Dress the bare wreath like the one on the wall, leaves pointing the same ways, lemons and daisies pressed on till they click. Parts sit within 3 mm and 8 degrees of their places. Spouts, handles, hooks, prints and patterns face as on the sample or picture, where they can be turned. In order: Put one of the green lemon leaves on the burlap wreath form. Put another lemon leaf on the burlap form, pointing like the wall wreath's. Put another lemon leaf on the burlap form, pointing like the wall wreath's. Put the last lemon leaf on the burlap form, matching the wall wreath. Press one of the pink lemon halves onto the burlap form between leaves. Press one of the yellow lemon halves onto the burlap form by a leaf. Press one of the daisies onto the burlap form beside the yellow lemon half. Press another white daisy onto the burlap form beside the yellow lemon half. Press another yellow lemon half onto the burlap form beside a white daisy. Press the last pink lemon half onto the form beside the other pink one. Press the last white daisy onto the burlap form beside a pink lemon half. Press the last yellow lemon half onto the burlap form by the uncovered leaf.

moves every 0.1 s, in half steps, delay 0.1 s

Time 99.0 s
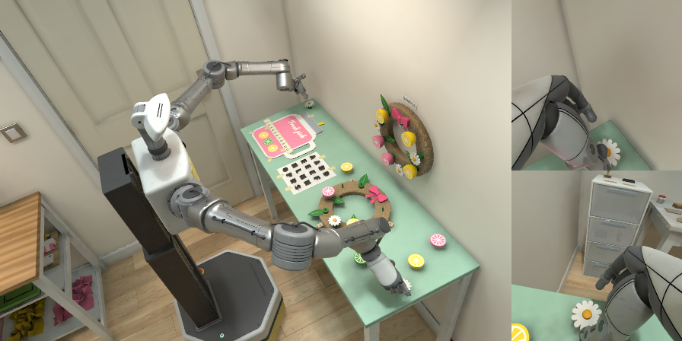C544 R552811408542590509521500402039t512513635i516589635m507547580r489543571e474709388 L499802680546588507515500401021t515476622i517423623m507453580r489457571e399726640

hold
hold
hold
R500508500
R502518501
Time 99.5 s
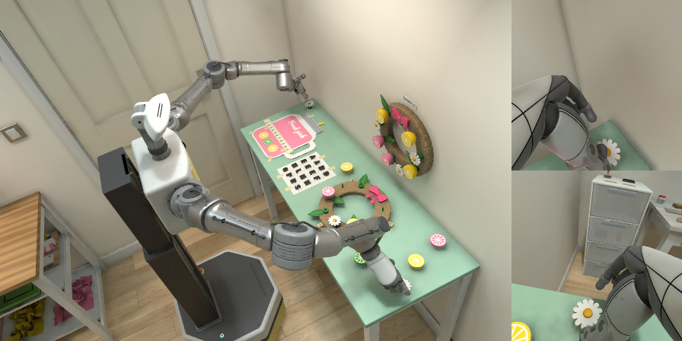C544 R552810409542590509521500402039t512513635i516589635m507547580r489543571e474709388 L499802680546588507515500401021t515476622i517423623m507453580r489457571e399726640

R504524500
R504524500t500501500i500498500
R502520501t501505500i500495500
R502512501t501508500i500492500
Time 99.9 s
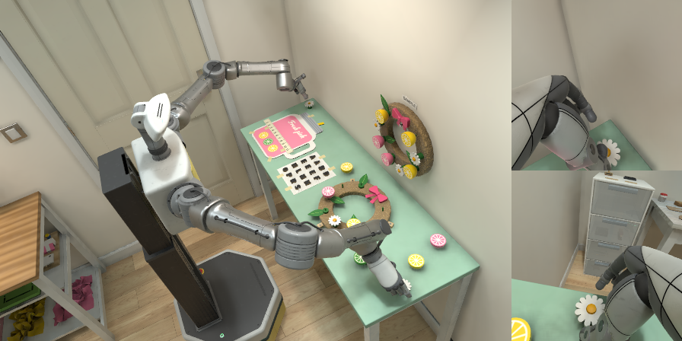C544 R553815409542590509521500402038t512513635i516589636m507547580r489543571e477712390 L499802680546588507515500401021t515476622i517423623m507453580r489457571e399726640

Rt501509500i500490500
Rt501508500i500489500
R497498501t499499499i500497499
Rt500507498i501491498m500500498r500500498
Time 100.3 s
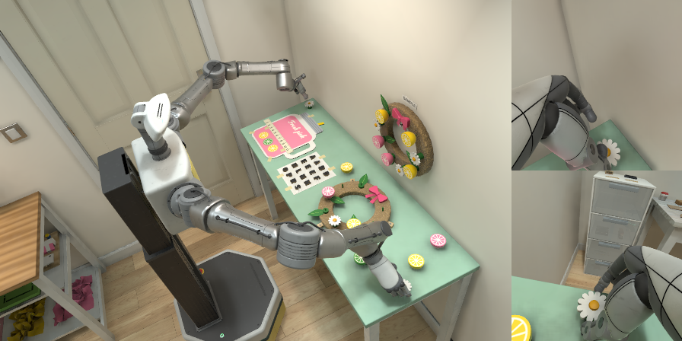C544 R554817409542590509521500402028t513520635i516581636m507547580r489543571e477713391 L499802680546588507515500401021t515476622i517423623m507453580r489457571e399726640

Rt501515497i502485497m500500496r500500497
Rt501519497i502484497r500500497
R497494501t501520496i502482496m500500497r500500497
R496482507500498500500t501520496i502481496m500500497r500500497
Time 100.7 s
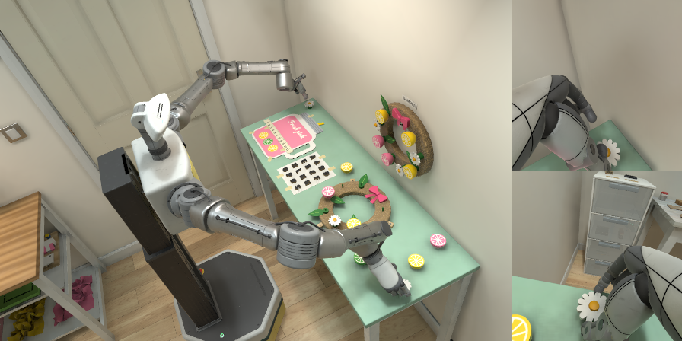C544 R554817409542590509521500402027t514520634i517579635m507547577r489543569e477713391 L499802680546588507515500401021t515476622i517423623m507453580r489457571e399726640

R493470519t501520496m500500497r500500497
R490464545500496500500t501519496m500500497r500500497
R486464571t501519496m500500497r500501497
R483468588498496499500t501519496m500500497r500501497
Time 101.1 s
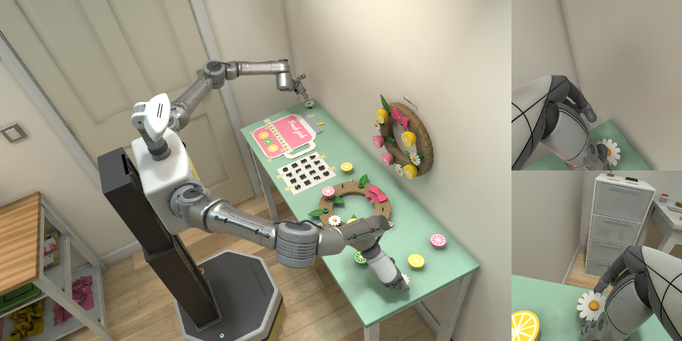C544 R553812414542590510523500403026t514520634i516579635m507547573r489544565e477711391 L499802680546588507515500401021t515476622i517423623m507453580r489457571e399726640

R482472598498494499500t501519496m500500497r500501497e529490549
R481476600500494500500t501519496m500501497r500501498e530490555
R481478600t501519496r500501499
R481482600500496500500t501519496r500502499
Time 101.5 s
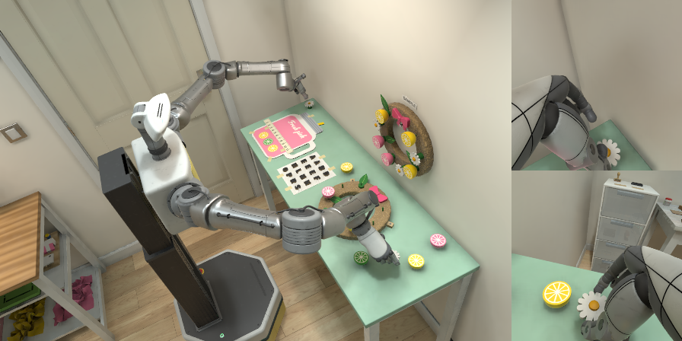C544 R549806434542590511527499404026t514520634i516579635m507548569r489545561e482708400 L499802680546588507515500401021t515476622i517423623m507453580r489457571e399726640

R481484600500494500500t501519496
R481486600501494503500t501519496
R482488598502496501500t501519496
R484492586500496500500t501519496
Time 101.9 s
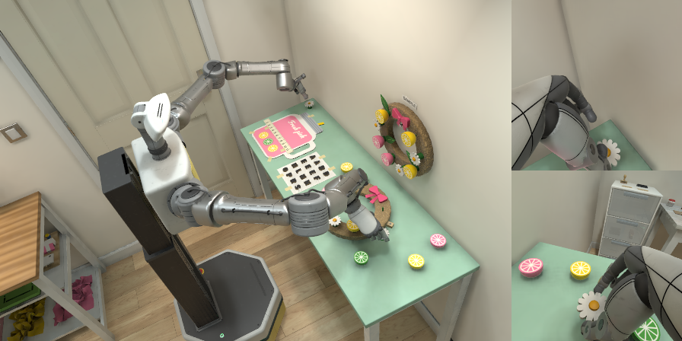C544 R545803456541591512530500405027t514520634i516579635m507548568r489547560e488708412 L499802680546588507515500401021t515476622i517423623m507453580r489457571e399726640

R486496571500494500500t501519496
R489504549t501519496e513508545
R492508530t501519496e509504536
R495504513500498500500t501519496e505504519
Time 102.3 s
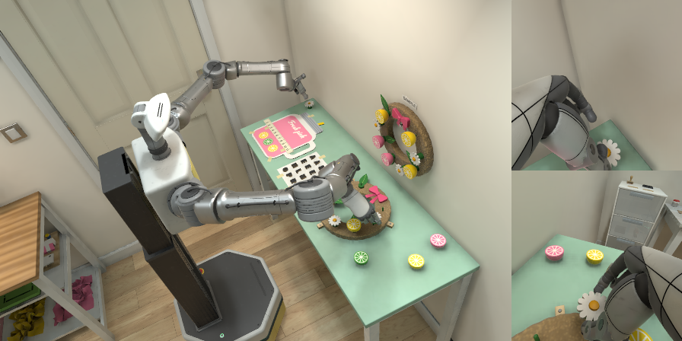C544 R543803472540591513533499405027t514520634i516579635m507548568r489547560e492709424 L499802680546588507515500401021t515476622i517423623m507453580r489457571e399726640

Rt501519496
Rt501519496
Rt501519496
Rt501519496
